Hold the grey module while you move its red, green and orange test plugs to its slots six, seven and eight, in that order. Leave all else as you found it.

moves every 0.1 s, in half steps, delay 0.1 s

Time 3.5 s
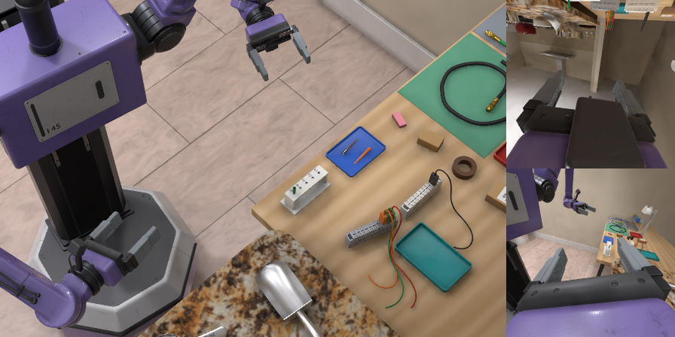C557 R442860451556509582579465450094e348811439 L517871556540507409591489540094e482788582

hold
L502502495504502498500
L504504487508504498496e506498472
L508508471515508494500e508498442
L513512455523512493494e509498408
L516518440533516490500e499500386
L520522429539518489496e486498377
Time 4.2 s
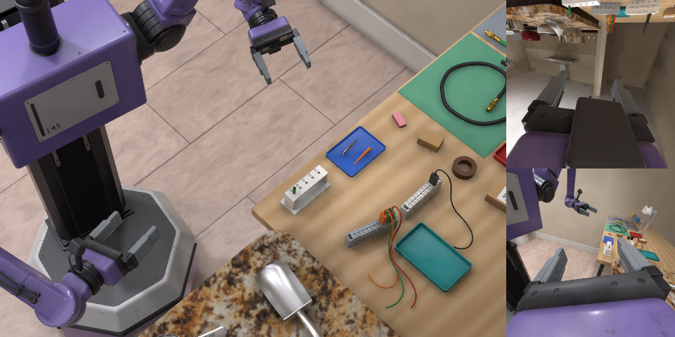C557 R442860451556510582579465450094e348811439 L518872553537512408592485535086e483788574

L520524425543520487500e471502375
L520524422543522487496e462506378
L521524424542522485500e454512380
L521524424542522485497e447518384
L522524425542520485500e441524386
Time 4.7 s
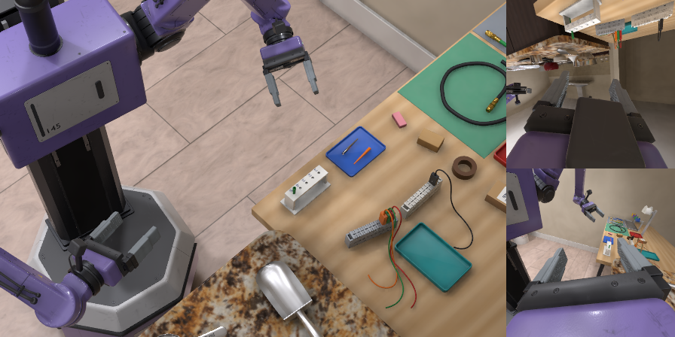C557 R442860451556509582579465450094e348811439 L523877538526536410594469514078e478788549

L522524425545520486496
L522522425545522486500
L521524428545522486496e435532421
L523522427542522485500e440524445
L524522429542520485500e447516462
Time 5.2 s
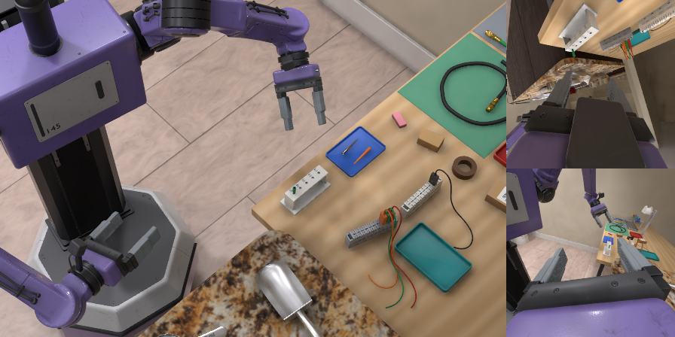C557 R442860450556509582579465450094e348811439 L527882522517561423590459488067e466794527

L521516444534516487500e466494495
L512508467e489468535
L505502488e510448571
Le521442593
Le526446603
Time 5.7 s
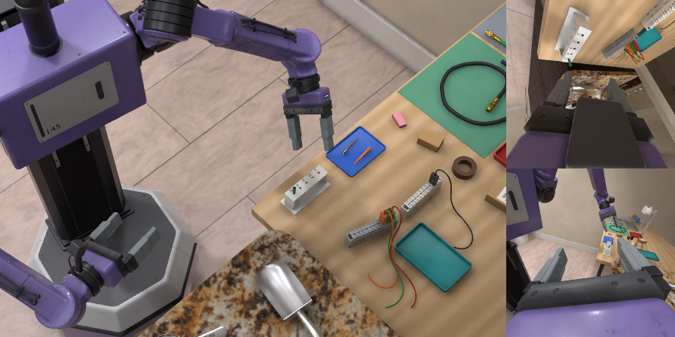C557 R442860450556509582579465450094e348811439 L531885512515575435585457470067e460792528

L502500495504502500496e522460590
L510506472518510495500e505486531
L517512451531516491495
L524518433540520486500
L524520429543520487496
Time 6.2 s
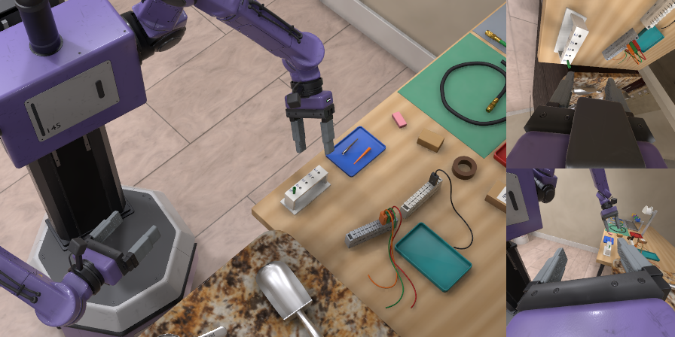C557 R442859451556510582579465450094e348811439 L533886509514579440583458464060e463786540

L526520428543520487500e482542426
L525520431543522487496e492540441
L528520432542522485500e499538451
L528518432542522485496e505540453
L528516432542522485500e507544453
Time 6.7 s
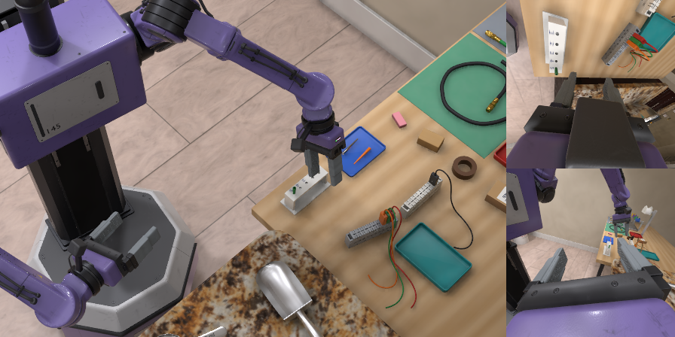C557 R442860451556509582579465450094e347811439 L538890494514593465572466439052e460794525

L527516430544522484497e512548453
L528516432544522484500e516552456
L528516436542522485496e522556459
L527516443542522485500e525556465
L523520450540520486500e529558469
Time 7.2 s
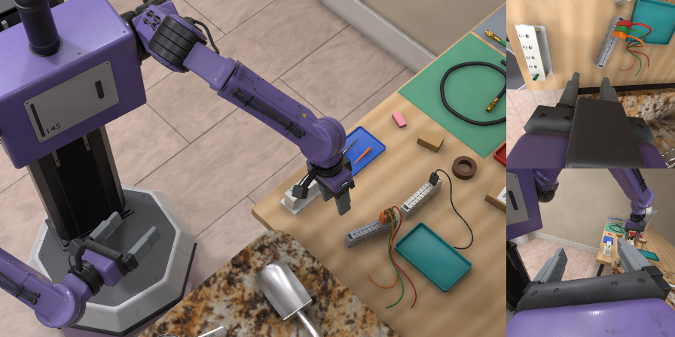C557 R442860450556509582579465450094e348811439 L544894480521598492558481420041e463804516

L525528453536518486500e538560474
L526536459528514488497e536562474
L523544475520510492500
L517542489513506495500
L509528500507504496500
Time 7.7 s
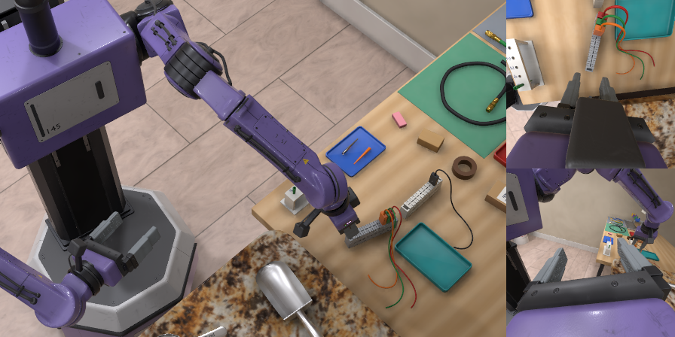C557 R442860450556509582579465450094e347811439 L549900471529595513547498412038e470817510

L503512501
hold
hold
hold
L505514504500500500497
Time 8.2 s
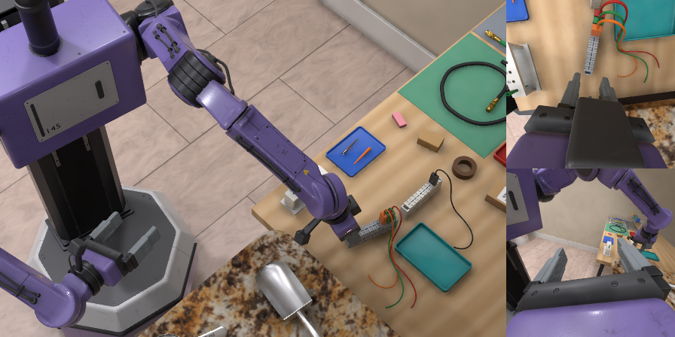C557 R442860451556509582579465450094e348811439 L550903471531594515545500411038e471820509

L509526509500502500495
L515542515
L517548516
L516550514500502500500
L514546511
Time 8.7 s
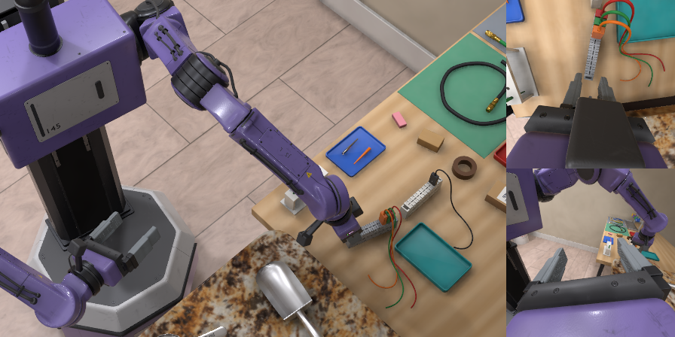C557 R442860451556509582579465450094e348811439 L552909472531594515544500410033e473822508

L514538509
L511532508
L506520503
L504512503
hold
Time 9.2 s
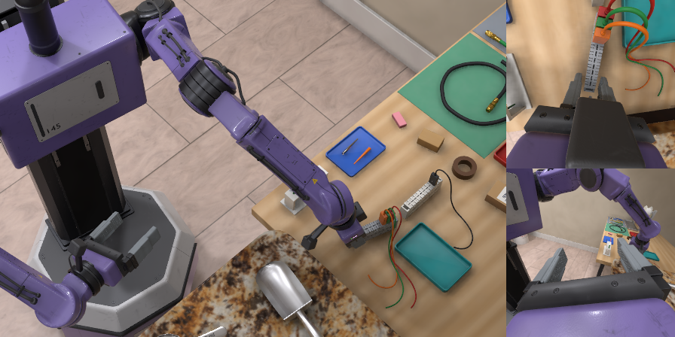C557 R442860451556509582579465450094e348811439 L555917474531594515544500410033e476827508

L500500500500500500497
hold
L500500500500500500478
L500500500
hold
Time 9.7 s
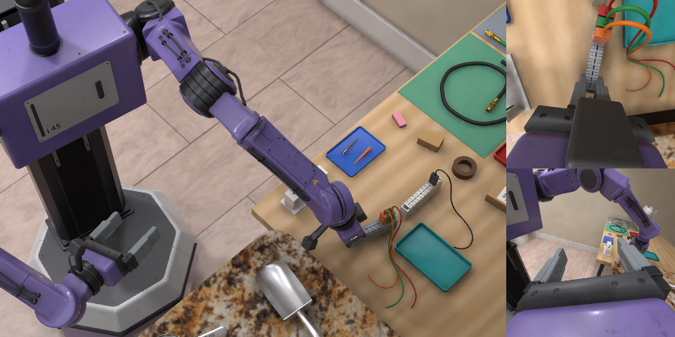C557 R442860451556509582579465450094e348811439 L555917474531594515544500410019e476827508

hold
L498500501
L490500503500502500500
L479500507500506500500
L459500512500510500500
L444500518500514500500e459452503
L431500522500516500500e461440511
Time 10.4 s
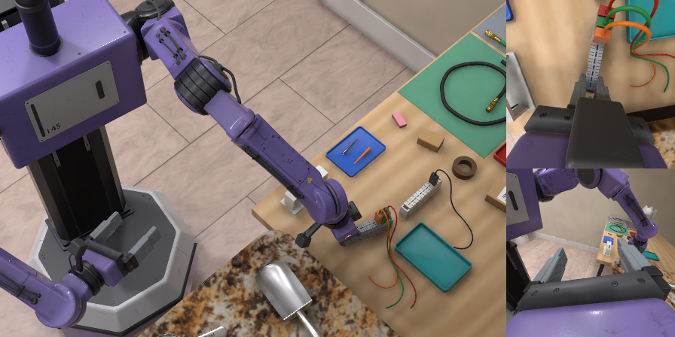C557 R442860451556509582579465450094e348811439 L551917475532594514540500408019e474825508

L424500523500518500500e467434519
L423500524501518502500e473434525
L423500524501518502500e476440528
L423500522501518502500e474446527
L422500520500518500500e474450527
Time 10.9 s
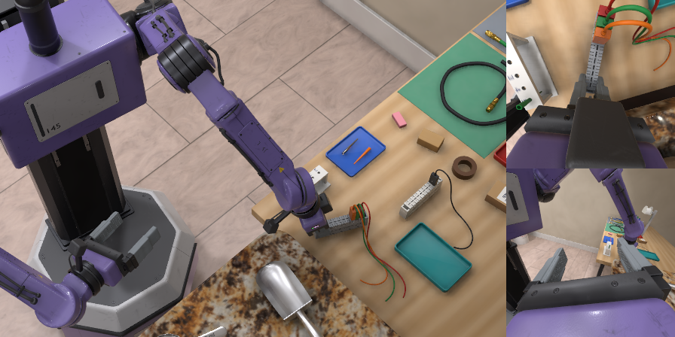C557 R442860451556509582579465450094e348811439 L536917480533594510528500404019e467812511

L420500519500518500500e470454525
L422500518500518500500e472458524
L423500517501518502500e471464522
R501500502 L429500514501516502500e473470521
R509506509499504503500 L439500509501512502500e477476516
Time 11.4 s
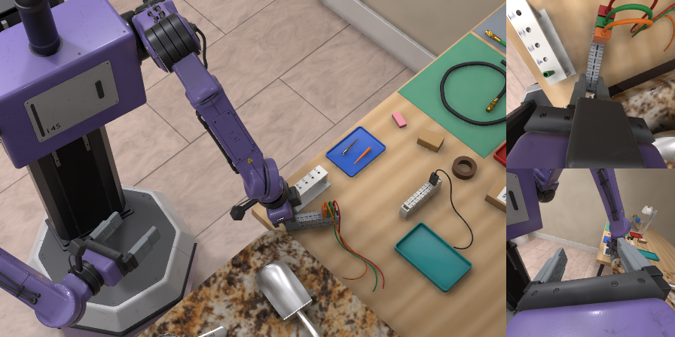C557 R442860451556509582579465450094e348811439 L519917484534594505515500401019e460802516

R519514519499508507493 L453500504500508500500e484484513
R534528536498516514500 Le492490506
R549542551497522520492 L488500502500502500510
R565554565495528525500
R572562573495532530494 L498496501
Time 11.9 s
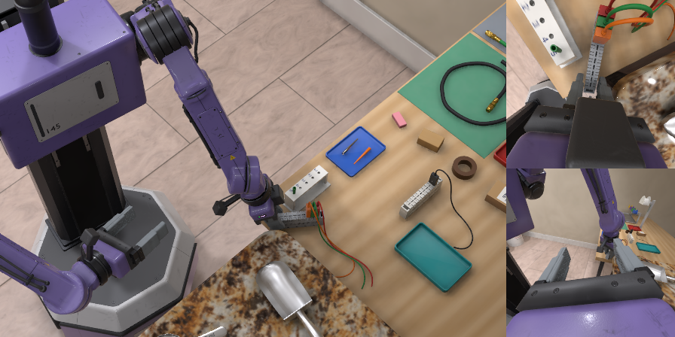C557 R448864457562515577577471443081e350809441 L512917485534594504510500401029e457799519

R577568579494536532500e558468538 L495482498
R575570580494538532494e563470539 L490466498499500503500
R575570580494538532500 L493446499499500512500e528462551
R574570581494536532494 L498432501499500523500
R575570580495536534500 L508422503498500535497
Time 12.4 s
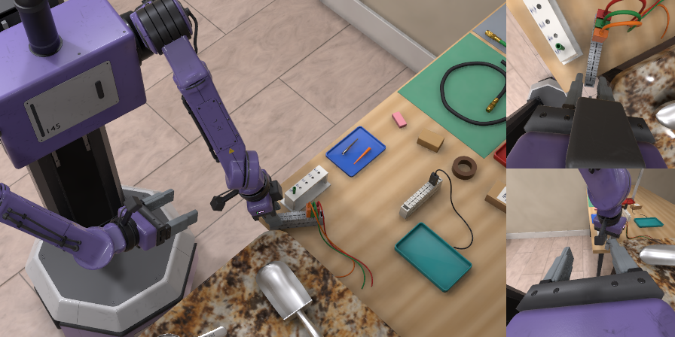C557 R464878473574532559565485426063e362803448 L511911485531595503510500401029e457796522

R577570579495536534494e576502537 L515420503495500543500
R578566572495536534500e582506545 L524424503495500547500
R580560560494536532494e589504560 L530434502495500547500
R589550542494536532500e590506570 L542452503495500547500
R597542526494536532494e589516567 L555470506495500547500
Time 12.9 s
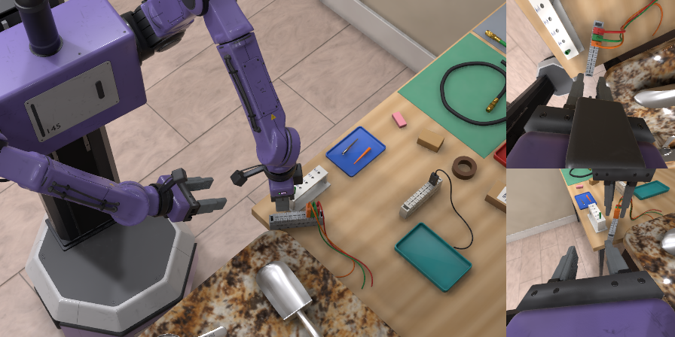C557 R480892487576552538548495412051e378803456 L514896485502600500510500401026e476790541

R608532509494536532500e574550525 L566486506495500547500
R615524492494538532494e562586486 L573494507497500547500
R614518477494538532500e561600482 L575496506497500547500
R606518470495538530497e565592509 L573496505497500547500
R593524475497530524500e568580535 L571498506495500547500
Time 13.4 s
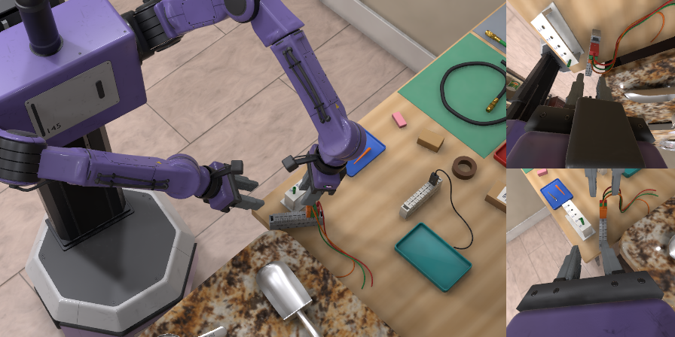C557 R502898488569570517524499403036e393815460 L528893486468595497510500401026e496803547

R580534485498524519500e563576544 L565504509494500546500
R559540492499516512500e550568535 L552518509496500536500
R538538496499510507500e534558523 L534532505497500524500
R518526495e516536510 L513528500498500514500
R505512497e506518503 L502516499
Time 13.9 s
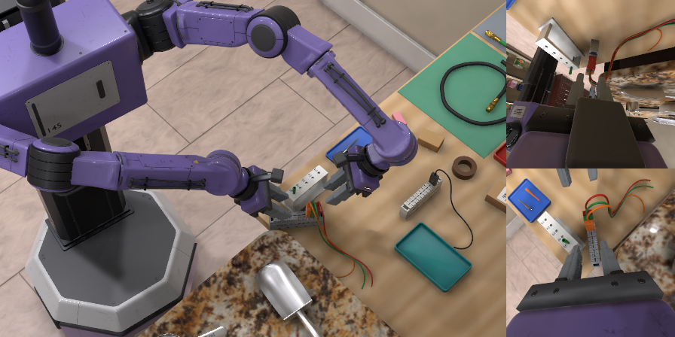C557 R516906486562578507511501401036e405831466 L540896488444583494510500400026e508825543

Re503506501
hold
hold
hold
hold
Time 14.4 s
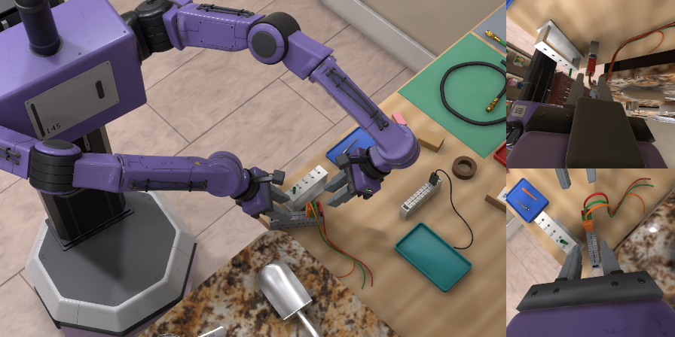C557 R516907485562578507510500401036e406833466 L540897488443582494510500400026e509829542

hold
L499498498
hold
L499500498
L499500498
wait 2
R500512500500500500497e500512496
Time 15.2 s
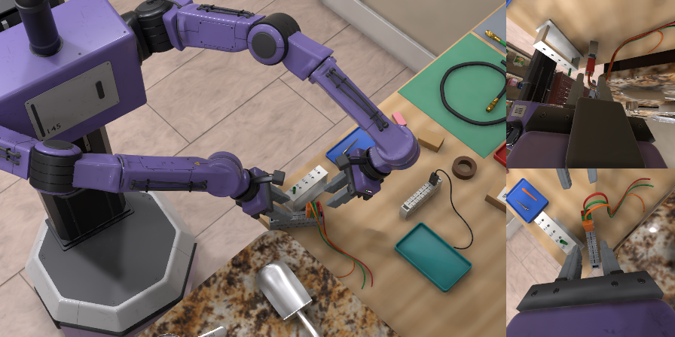C557 R516907485562578507510500401036e405833466 L540897487443582494510500400026e509829542

R500526500e500526491
R499538498e503538489
R499542498500500500497e501542488
R499538498e503538492
R498534501e501534493
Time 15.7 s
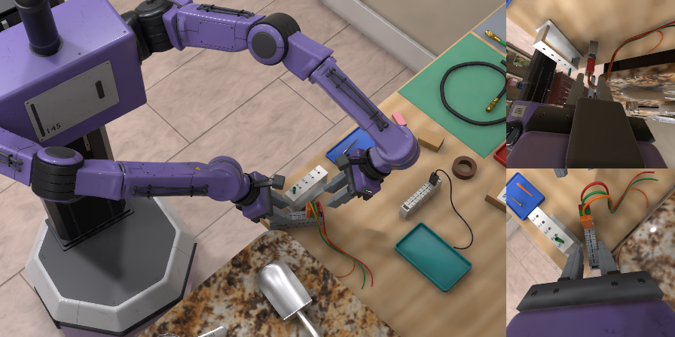C557 R516912485562578507510500401030e406838465 L540897487443582494510500400026e509829542

R498522501
hold
hold
R500500500500500500497
hold
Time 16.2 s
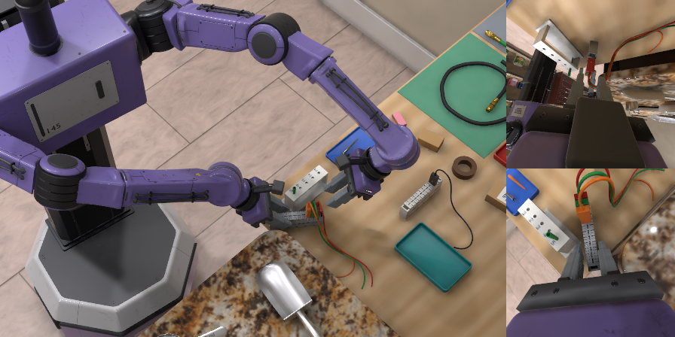C557 R516916485562578507510500401030e406843464 L540897487443582494510500400026e509829542

R500500500500500500473
hold
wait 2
L498502501
R500510500499500503500 L498516501
R500520500 L498530501
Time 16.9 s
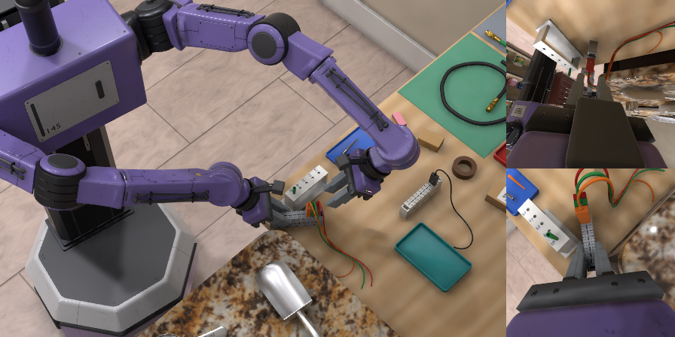C557 R516916485562578507510500401020e406843464 L540897487443582494510500400026e509829542

R500522500500500504500 L496546500
L493550499
R502522499 L485538497502498499500
L478520496
R503522501 L482506496
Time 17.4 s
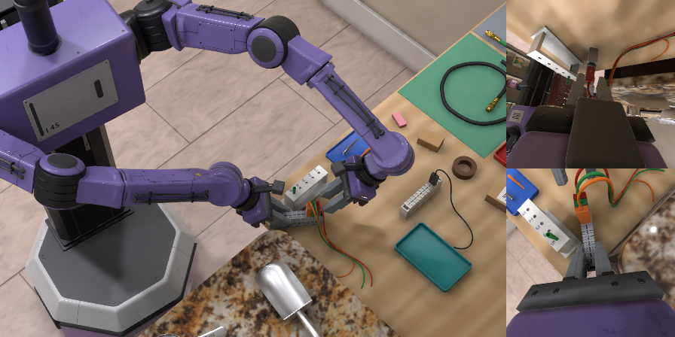C557 R516916485562578507510500401020e406844465 L538904488443582494510500401026e509831541

L492502497500500500500
hold
hold
hold
hold
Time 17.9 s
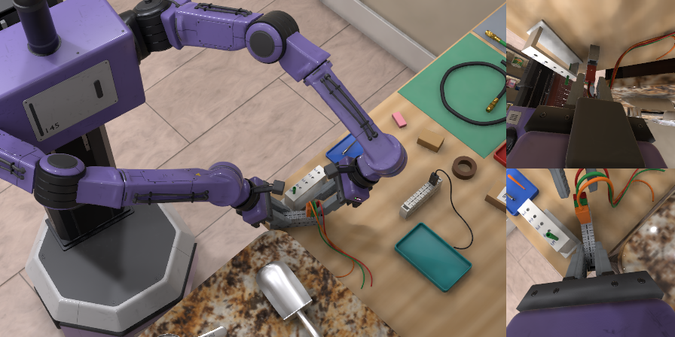C557 R516916485562578507510500401020e406844465 L535905487443582494511500401026e509828542

hold
L506504499
L509506500
L511508499
L508506498
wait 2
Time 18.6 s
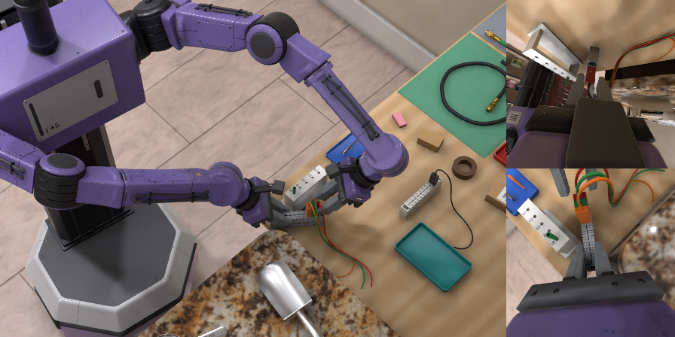C557 R516916485562578507510500401020e406844465 L536905487443582494511500401026e509829542

L494502497
R502522499 L485500497
L480498497498502501500
L486498498
L495502498
L501502497501500502500
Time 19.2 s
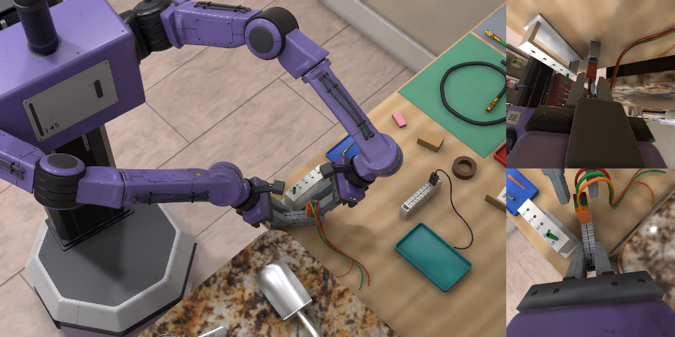C557 R516916485562578507510500401020e406844465 L532904487443582494510500400026e508826543

hold
hold
hold
hold
L504504498500500500482
hold
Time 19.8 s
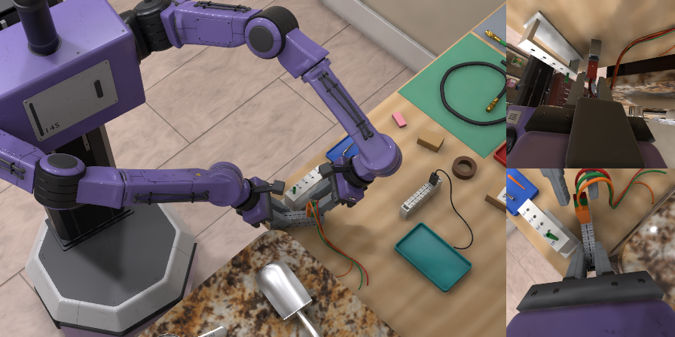C557 R516916485562578507510500401020e406844465 L532904487443582494510500401026e508826543

hold
hold
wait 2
L504494498
L504482498
L504470500
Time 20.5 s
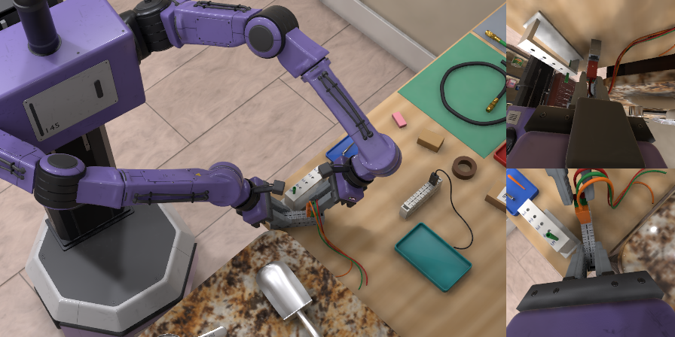C557 R516916485562578507511500401020e406844465 L532904487443582494510500401017e508825543

L505460502
L506454512
L503454523
L482460523
L458472515
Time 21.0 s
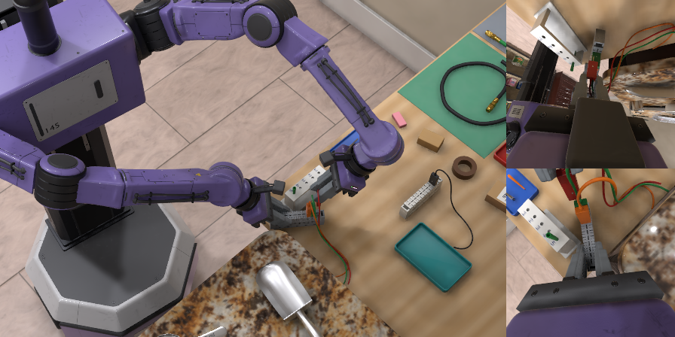C557 R516916485562579507511500401020e406844465 L532895490443582494510499401017e508821546

L437488501
L432504490
L450522477
L473536469
L492542471
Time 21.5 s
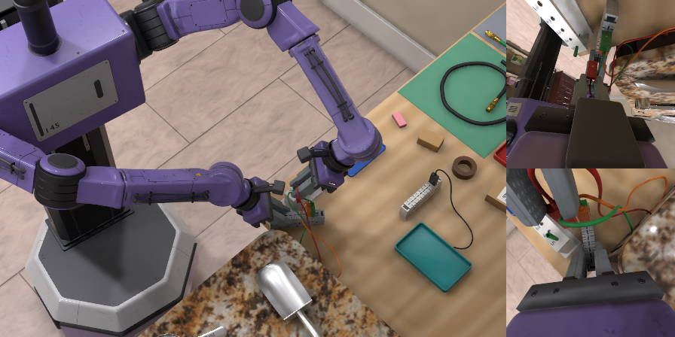C557 R516916485561579507511500401020e406844465 L520894489444582494510500401017e504812551

L501538479
L503528487
hold
L503508496
hold
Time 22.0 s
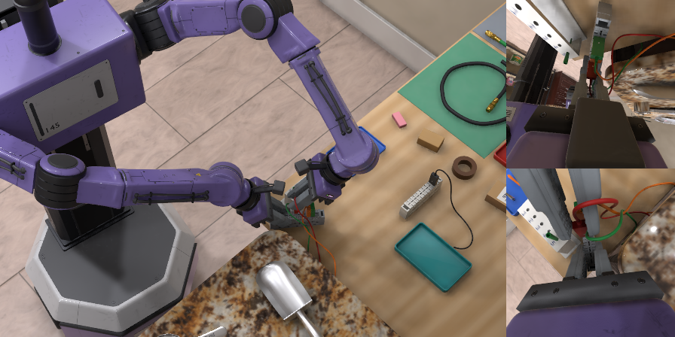C557 R516916485561579507510500401020e406844465 L520900486443582494510500401017e505815546

hold
L500506496
L500510496
L499512494
L502514495
L502514495
L500516496
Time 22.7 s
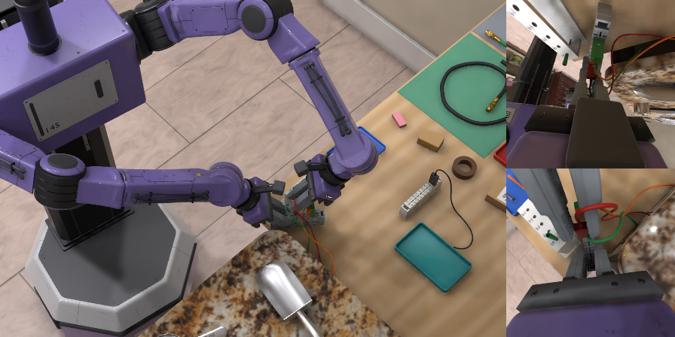C557 R516916485561579507510500401020e406844465 L520901486443582494510500401017e505816546

hold
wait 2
L501508497
hold
hold
L501514497
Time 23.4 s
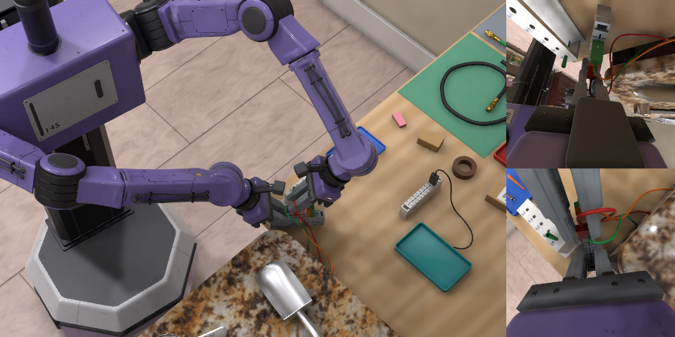C557 R516916485561579507510500401020e406844465 L519902486443582494510500401017e505816546

L501518497
L501524497
L501528497
L501528497
L501530497
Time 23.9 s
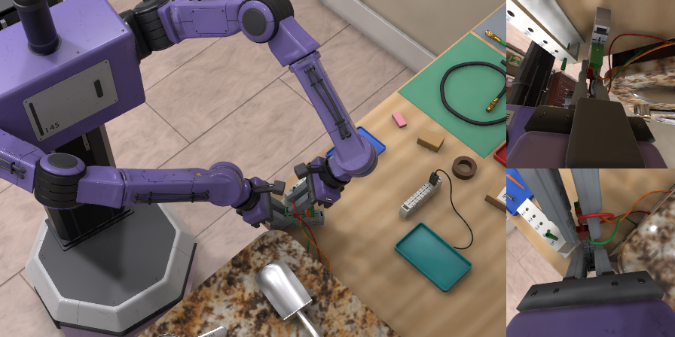C557 R516916485561579506510500401020e406844465 L520903486443582494510499401017e506817546

L501530497
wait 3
L501528497
L504530498
hold
hold
